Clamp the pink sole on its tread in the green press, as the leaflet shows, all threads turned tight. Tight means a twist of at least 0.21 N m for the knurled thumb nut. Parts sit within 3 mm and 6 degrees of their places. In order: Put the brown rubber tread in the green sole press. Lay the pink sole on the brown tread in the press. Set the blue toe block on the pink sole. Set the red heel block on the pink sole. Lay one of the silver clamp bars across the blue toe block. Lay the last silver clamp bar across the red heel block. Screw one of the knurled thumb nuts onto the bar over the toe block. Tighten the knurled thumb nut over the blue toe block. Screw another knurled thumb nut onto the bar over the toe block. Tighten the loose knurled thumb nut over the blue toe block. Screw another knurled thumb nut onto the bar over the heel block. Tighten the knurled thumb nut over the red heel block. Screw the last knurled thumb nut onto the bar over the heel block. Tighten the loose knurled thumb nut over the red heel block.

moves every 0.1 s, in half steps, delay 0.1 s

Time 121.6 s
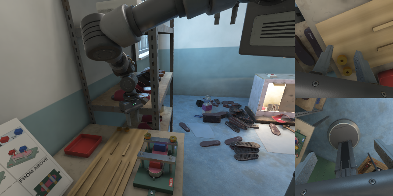C523 R597491449500600500588500548110e654387445 L476602412500600500432500426040e470500361

L459512535500438502500
L480506517500468502500
L493502506
hold
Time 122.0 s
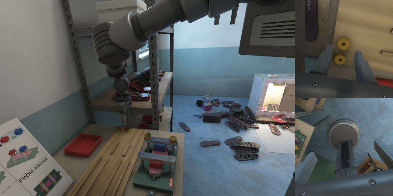C523 R597491449500600500588500548110e654387444 L466605420501600500474500403040e473504368

hold
L500516500
L500534500
L500550502
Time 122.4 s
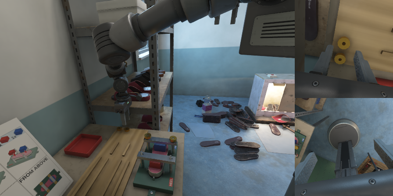C523 R597491448500600500588500548110e654387445 L466606420500600500474500403040e474504369

L498554500
L500546500500500502500
L500530500500500502479
L500516500
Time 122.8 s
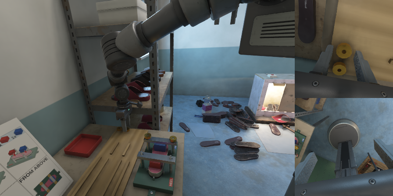C523 R597491449500600500588500548110e654387445 L466617420500600500474500403040e478511372

hold
hold
hold
hold
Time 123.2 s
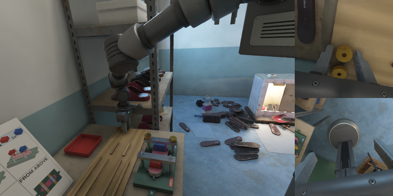C523 R597491449500600500588500548110e654387445 L466619420500600500474500403040e479512373

hold
hold
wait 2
L500478500
L502452500
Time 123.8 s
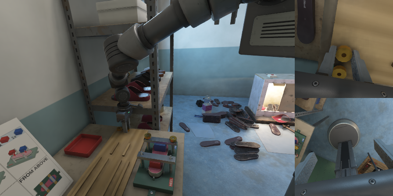C523 R597491449500600500588500548110e654387445 L466619420500600500474500403029e479512373

L501418498500496500500
L509398487500488500500e461440458
L524394465500462498500e460442438
L543412440500432498500e466460420
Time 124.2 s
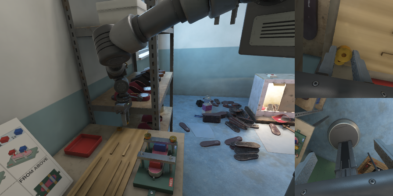C523 R597491449500600500588500548110e654387445 L467604419499600501478500402029e472503367

L556446418500408498500e476482411
L565476404500394498500
L569494398500388498500
L570500400500386498500
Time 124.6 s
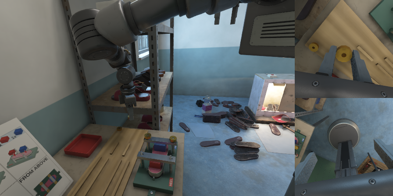C523 R597491449500600500588500548110e654387445 L477591404499600501538501407029e467498349

L572502400500384498500
L571502398500384498500
L572500400501384498500e502488434
L570500400501384498500e505488437
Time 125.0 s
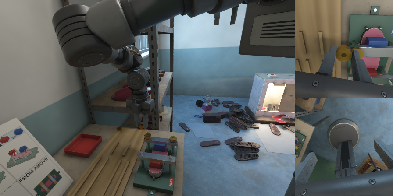C523 R597491449500600500588500548110e654387445 L492591383499600500594501465029e467499333

L570500400500386498500e506492441
L570502400500386498500
L567502403500388498500
L562504410500398498500
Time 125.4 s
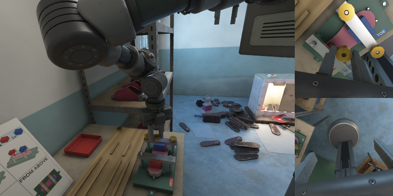C523 R597491449500600500588500548110e654387445 L506591362499600501589500546029e468497320

L543516440500430500500
L521528470500462500500
L506524490
hold
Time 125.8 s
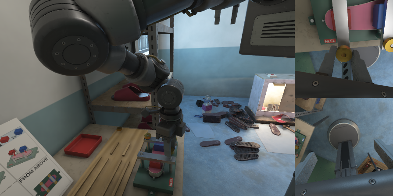C523 R597491448500600500588500548110e654387445 L516594348499600500553500585029e470498312

hold
hold
L502500501
L505502503
